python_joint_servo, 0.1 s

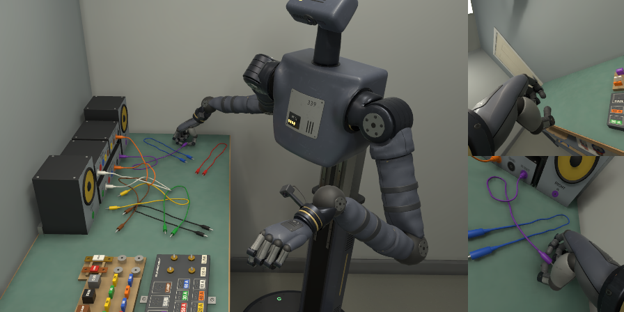R joints -48 26 66 71 82 -48 -34, 45 -723 -2, 10 10 -99, 67 -74 0, 10, tips 17 29 106, 18 64 108, 7 44 72, -10 40 62, -21 39 57. L joints 2 27 -2 134 8 -62 23, 528 259 264, 58 0 -82, -82 0 -58, 9, tips 18 -30 106, 18 -65 108, 7 -43 74, -10 -40 66, -21 -39 59. Torso joints 832. Base. Camera 1036 760 929, -57 -66 -48, -76 64 2
right.servo_j([-0.830, 0.453, 1.153, 1.231, 1.435, -0.830, -0.599])
right.gripper.move(0.010)
right.move_thumb(0.017, 0.029, 0.106)
right.move_index(0.018, 0.064, 0.108)
right.move_middle(0.007, 0.044, 0.072)
right.move_ring(-0.010, 0.040, 0.062)
right.move_little(-0.021, 0.039, 0.057)
left.servo_j([0.037, 0.477, -0.042, 2.342, 0.132, -1.086, 0.405])
left.gripper.move(0.009)
left.move_thumb(0.018, -0.030, 0.106)
left.move_index(0.018, -0.065, 0.108)
left.move_middle(0.007, -0.043, 0.074)
left.move_ring(-0.010, -0.040, 0.066)
left.move_little(-0.021, -0.039, 0.059)
torso.move(0.832)
base.move(0.000, 0.000, 0.000)

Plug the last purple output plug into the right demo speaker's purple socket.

right.servo_j([-0.875, 0.451, 1.179, 1.295, 1.428, -0.853, -0.541])
right.move_thumb(0.017, 0.030, 0.106)
right.move_index(0.018, 0.065, 0.108)
right.move_middle(0.007, 0.043, 0.073)
right.move_ring(-0.010, 0.040, 0.064)
right.move_little(-0.021, 0.038, 0.058)
left.servo_j([0.035, 0.478, -0.041, 2.342, 0.133, -1.085, 0.405])
left.move_index(0.017, -0.064, 0.107)
left.move_middle(0.007, -0.044, 0.074)
